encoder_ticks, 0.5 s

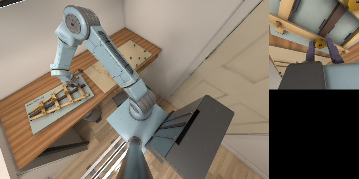R joints 3 46 39 107 -55 49 -76, 517 201 935, 0 0 -100, 84 55 0, 31. Torso joints 580. Base. Camera -18 140 1546, 30 -32 -90, -72 -69 0
2082,2577,2488,3266,1419,2600,1187,31,580,0,0,2048

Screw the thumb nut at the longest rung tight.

2112,2597,2530,3256,1372,2635,947,0,580,0,0,2048
